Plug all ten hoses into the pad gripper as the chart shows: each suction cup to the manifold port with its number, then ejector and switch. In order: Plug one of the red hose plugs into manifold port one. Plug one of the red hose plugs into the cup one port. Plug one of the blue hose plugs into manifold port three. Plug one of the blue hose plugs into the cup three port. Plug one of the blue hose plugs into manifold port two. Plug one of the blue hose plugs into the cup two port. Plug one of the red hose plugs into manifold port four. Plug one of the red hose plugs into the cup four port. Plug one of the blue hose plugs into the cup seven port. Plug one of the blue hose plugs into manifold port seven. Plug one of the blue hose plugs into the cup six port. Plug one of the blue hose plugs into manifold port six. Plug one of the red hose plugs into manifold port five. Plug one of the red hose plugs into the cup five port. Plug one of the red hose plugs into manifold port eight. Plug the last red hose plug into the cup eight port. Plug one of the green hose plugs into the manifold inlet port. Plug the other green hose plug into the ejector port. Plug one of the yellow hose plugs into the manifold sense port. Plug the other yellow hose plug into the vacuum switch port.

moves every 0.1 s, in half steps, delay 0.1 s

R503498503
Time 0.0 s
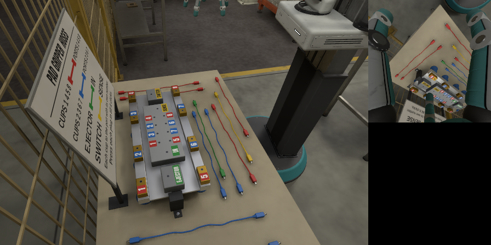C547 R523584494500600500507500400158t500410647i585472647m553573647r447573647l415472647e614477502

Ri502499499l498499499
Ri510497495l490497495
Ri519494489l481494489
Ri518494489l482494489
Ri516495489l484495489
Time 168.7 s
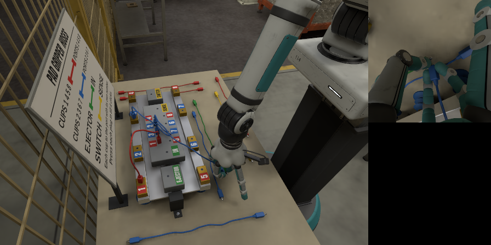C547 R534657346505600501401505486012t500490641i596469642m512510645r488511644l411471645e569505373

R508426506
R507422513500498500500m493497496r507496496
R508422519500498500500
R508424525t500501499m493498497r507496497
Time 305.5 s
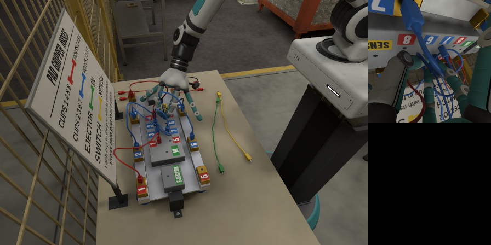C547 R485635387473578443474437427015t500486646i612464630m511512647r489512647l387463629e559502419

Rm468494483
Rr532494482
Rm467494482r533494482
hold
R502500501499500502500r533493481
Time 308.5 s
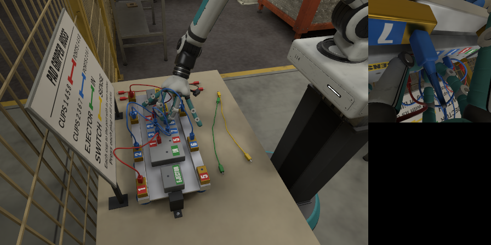C547 R485641388471574439476433430012t500490644i612464630m511512647r489512647l387463629e555507421

R503502503t500489505m462490475
Rt500488506r539490475
Rt500488506
Rt500493504i501500499m476496489r524495489
R503502503t500497502m491498497r510498497
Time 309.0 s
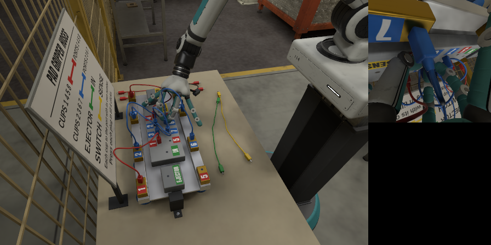C547 R485641388471574440476433429012t500489645i612464630m511511647r489511647l387463629e556507420

R502502504t500497501i499500500m495499498r506499498l502500502
Rt500498501m496499498r505499498l502501502
Ri502499498m495499498
Rt500495502m496500499r504500499
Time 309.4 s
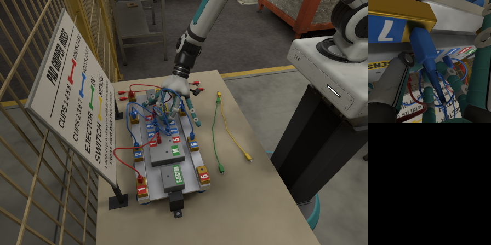C547 R485641388471574440476433429014t500490645i608465633m513512648r488512648l389464631e555507420

Rt500491502m499504499r501504499l499499499
R502500501t500488502i504499496m500506499r499506499l498499498
Rt500487503m500506499r499507499
Rt500486503m500506499r499506499
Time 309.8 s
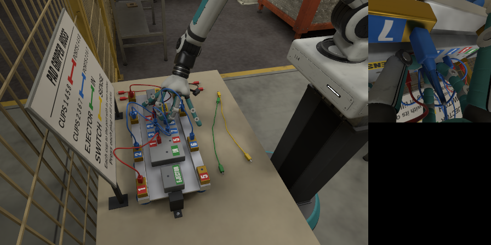C547 R485641388471574440476433429020t500487643i611464631m514515647r487515647l388464630e555507420

R503502503t500486504i503499497r500505499
Rt500485505m500503500r500503500
Rt500484506r500500501
Rt500484506m500499500
Rt500479506m502501500r498501500
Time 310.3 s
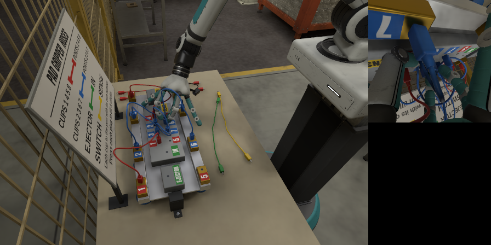C547 R485640388471574440476433429028t500483643i612464630m514520646r486520647l388463629e556506420

R503504503t500478507
R505500504t500477507m501501500r499501500
R503492505t500476507
R505484507t500477507
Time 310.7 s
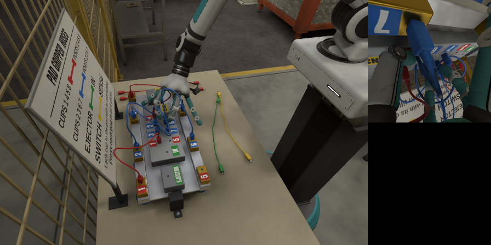C547 R485639388471574440476434429034t500477644i612464630m515521646r485521647l388463629e556506420

R505466509t500480506
R507450513t500496501i500500499r501499499l501500501
R508438519t500508497
R510432523t500513496i499500500l502501502
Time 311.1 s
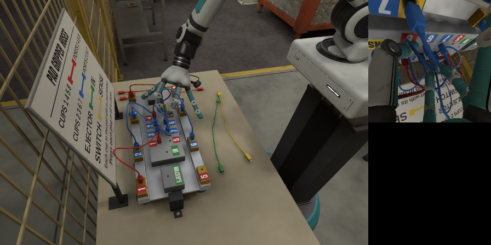C547 R486631390471574440476434429043t500462649i611464631m515521646r485520646l388463630e560501421

R510432526t500508498
R510438526t500502500i504499496r499501501l499500499
R507462516
Rt500501500m499499500r500499500l499500499
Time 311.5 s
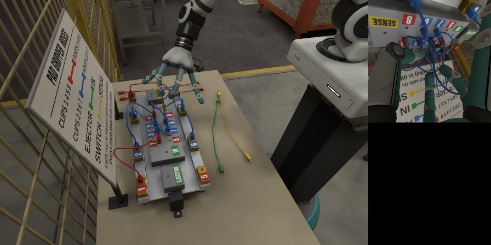C547 R488618395471574440476433429036t500472647i607465634m515521646r485520646l389464631e569493422

Rt500502500m500500501r499501500l499500499
Ri505498495
Rm500501500
hold
R503498500i502499498
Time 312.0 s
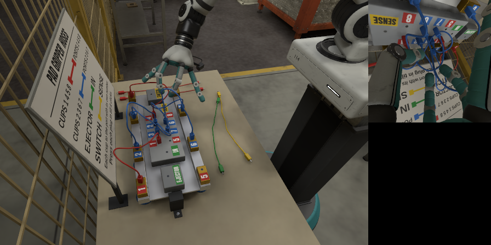C547 R488617395471574440476433429036t500474647i609465633m515521647r484521647l387464629e570492422

R503498500i502499498
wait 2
R505498509500502497500i504499496
R512498520499504492500
R518498535498506483500
R522496549499510476500
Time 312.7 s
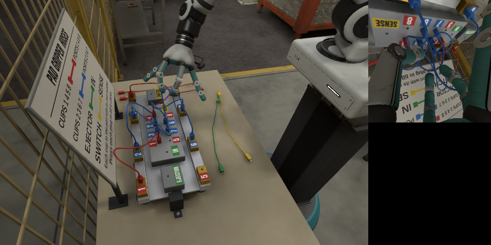C547 R489617396472575440473434430036t500474647i608465633m515521647r484521647l387464629e571492423

R526496560501514470500i506498494
R530496565502514466500
R530496565505514465500
R531496564508516465500i504499496
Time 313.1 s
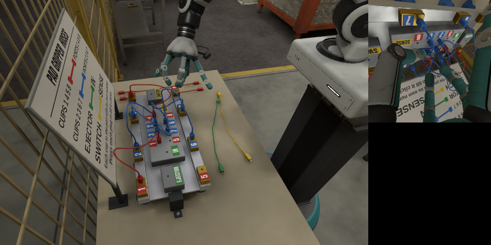C547 R494617408483580442454441433036t500474647i609464632m515521647r484521647l387464629e572492427

R530496561512516466500
R529498560514514467500
R524502556514514467500
R522510552515514469500
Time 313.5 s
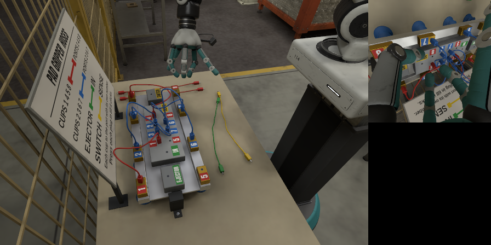C547 R501616422497586449434460437036t500474647i610464632m515521647r484521647l387464629e573492430

R522518546518512468500
R520526539518510468500
R518532535520510470500
R518534535521508468500
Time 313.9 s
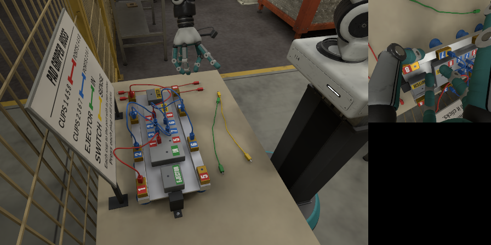C547 R506620432514590458421485440036t500474647i610464632m515521647r484521647l387464629e569496433

R516534534522508469500
R516536534524508473500
R516534534526508475500
R516534531527508473500
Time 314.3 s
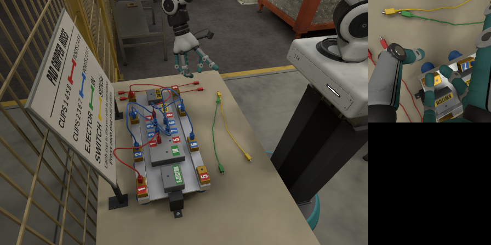C547 R510628440532590471417512446037t500474647i610464632m515521647r484521647l387464629e562503434

R514534530529508474500
R516534531529508477500
R516532531530506478500
R516532531532506480500
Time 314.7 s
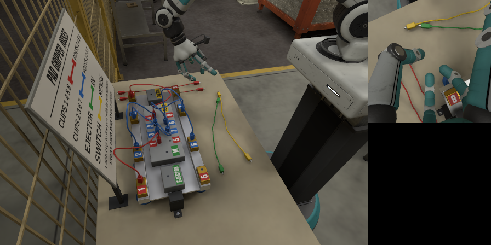C547 R513636447548587486419538456037t500474647i610464632m515521647r484521647l387464629e555511434

R516532528534506481500
R516534528532504482500
R517536529531504484500
R518538532529506487500
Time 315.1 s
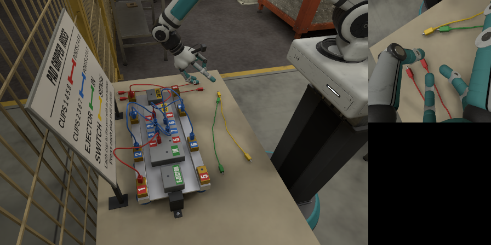C547 R517643454560580504424558471037t500474647i610464632m515521647r484521647l387464629e549520433

R516544531522504489500
R514546524513504493500
R509538515508502496500
R507526508503502500500
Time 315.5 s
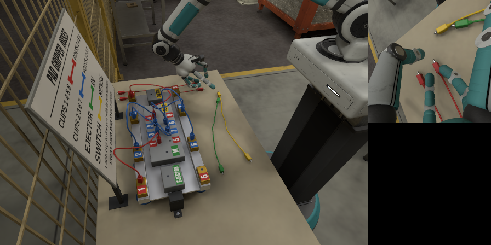C547 R520652460567573513429568483037t500474647i610464632m515521647r484521647l387464629e544531435

R503514503
hold
hold
hold
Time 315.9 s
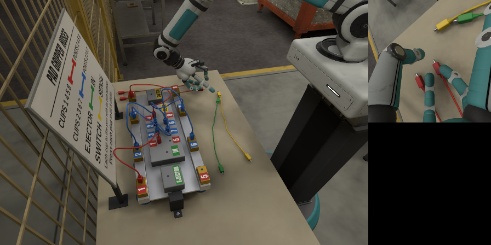C547 R520656461567573514429569485037t500474647i610464632m515521647r484521647l387464629e543534435

R503498500
R503500500
R503508500
R503518500500498500500
R502524501
R502524501
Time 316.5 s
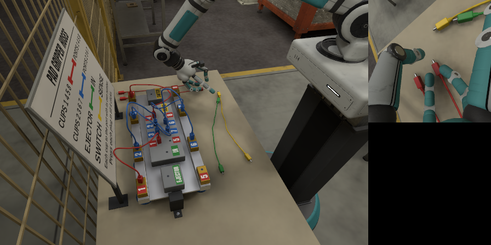C547 R521658461567573514429569485037t500474647i610464632m515521647r484521647l387464629e543535435

R502516501
R503510500t500502500i503499497m499498500r501499500
R501506498t500505500m498496500r503497500
R501508498t500505500m497497501
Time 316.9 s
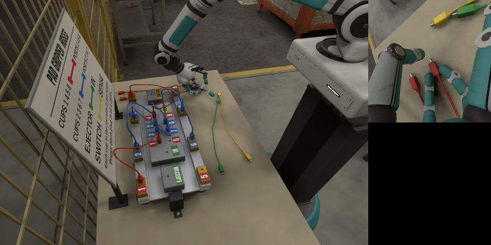C547 R520662462567573514429569484034t500474647i610464632m515520646r485520646l387464629e542538436

Rt500505500m497498501r503498501
R503502500t500505500m500503501r500503501
Rt500505500
Rt500505500
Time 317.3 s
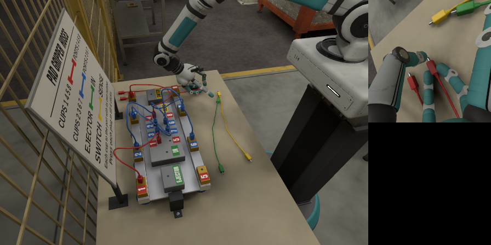C547 R520663461567573514429569484023t500480647i610464632m513514646r487515646l387464629e541539435

Rt500505500
Rt500505500
Rt500505500
Rt500505500
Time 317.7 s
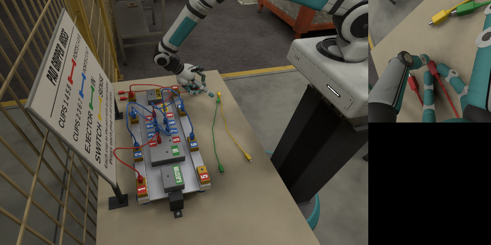C547 R520662461567573514429569484020t500487647i610464632m513515645r486515645l387464629e542539435

Rt500505500
Rt500506499
Rt500502499m499502501r501502501
Rt500493500m494496500r507495500
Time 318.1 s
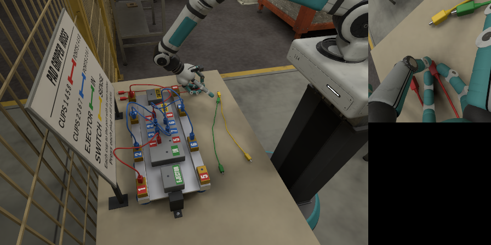C547 R520662461567573514429569484016t500493647i610464632m513515645r486515645l387464629e542539435

Ri504499496m493495500r508494500
Rm493496501r508495501
Rm493497500
R503496500t500499500m492498499r508498499
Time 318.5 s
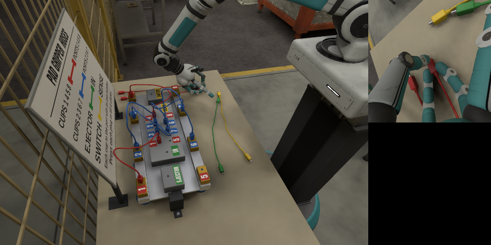C547 R520663461567573514429569484015t500487647i611464631m513512647r488511647l387464629e541539436

R503494500
R503488500m491499497r509499497
R502476501m490499497r510499497
R500464500m489499496r510499496
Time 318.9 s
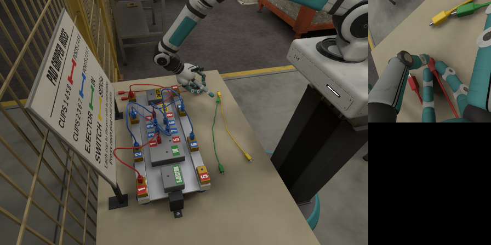C547 R520662461567573514429569484015t500486647i611464631m513511649r488511649l387464629e542538435

R503454500r511499496
R503450500m488499495r512500496
R503466500r512500495
Rm487500495r513500495
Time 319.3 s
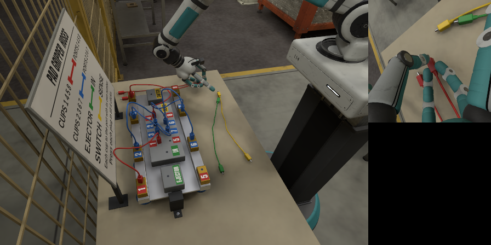C547 R520653462567573514429569484015t500486647i611464631m512511648r488511648l387464629e544531435

Rm486500495
Rm485500494r514499495
Rm485499494
Rm485499494r515499494
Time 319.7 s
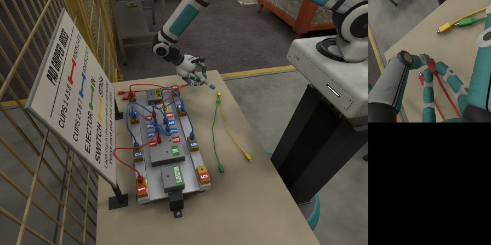C547 R520652461567573514429569484016t500486647i611464631m512512648r488512648l387464629e544531435

Rm484498494
R503494500r516499494
R504482501502500501500m483498494r517498494
R507462501502502504500
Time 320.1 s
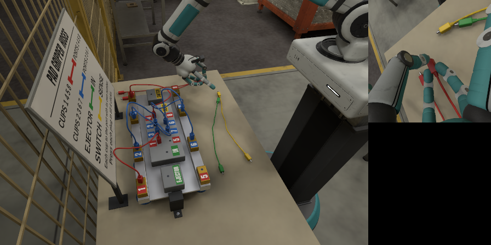C547 R520651461567573514429569484016t500486647i611464631m512512647r488512647l387464629e544530435

R512438502504506508500m482498493r518498493
R516416503507510513500m481497493
R519402502510514519500m481497492r519497492
R520392504512518523500m480497492
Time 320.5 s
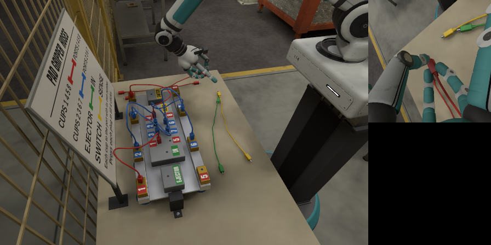C547 R522640462563576514425565489017t500486647i611464631m512513647r488513647l387464629e550518434

R520390504511520524500r520497492
R522392502513520526500m479496492
R524398496514520524500m479496491r521497491
R527410483514520524500m478496491r522496491
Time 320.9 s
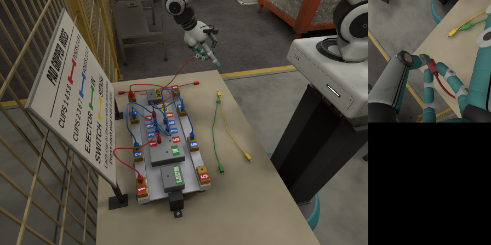C547 R526617463550585514414550506016t500486647i611464631m511513647r488513647l387464629e567497431

R533430462513520526500
R541450440513520526500m478496490r523496490
R546468421513520526500m477496490
R549480408514520527500r524496490
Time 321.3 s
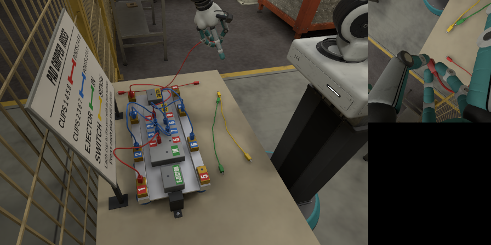C547 R532602455536592517408531524016t500486647i611464631m511512648r488513648l387464629e587482423

R553486404513520526500m476496489r524496489
R553486404513520526500m476495489
R550486407513518526500r525495489
R549488411511518524500m475495488r525495488
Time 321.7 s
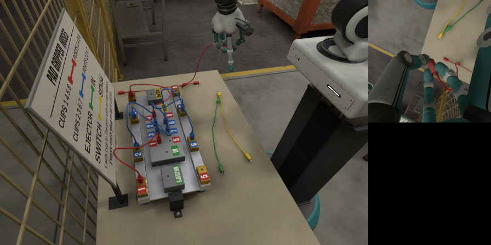C547 R541599435520595523409510540016t500486647i612464631m511512648r489512648l387464629e608475414

R547490414510518523500r526495488
R544490417510518523500m474495488
R541490420508516522500m474495487r527495487
R539490423509516520500m473495487
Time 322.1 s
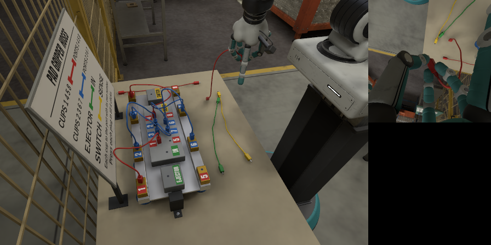C547 R551597416506595531415489551016t500486647i612464630m511512648r489512647l387464629e625474413

R538490425509516520500
R538490425509516520500m472495486r528495486
R539490426508516519500
R535490425509516518500r529495486
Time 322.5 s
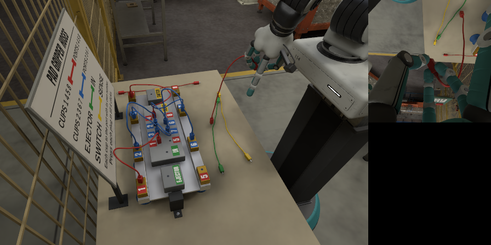C547 R559595399495592538425471559016t500486647i612464630m511512647r489512647l387464629e630474417

R529492426510516519500m471495485r529495485
R516498433511516522500
R489508447512518523500r530494485
R458518463512520523500m470494485r530495485
